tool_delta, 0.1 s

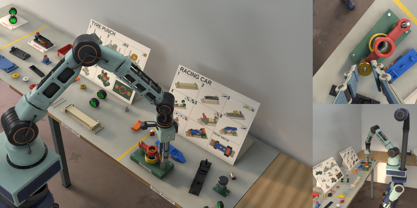R 55 1307 1142, 0 100 0, -27 0 96, 30. Base. Camera 1414, 1 67 74, 100 -2 0

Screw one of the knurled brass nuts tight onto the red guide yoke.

R500501499500500503490 B500500500
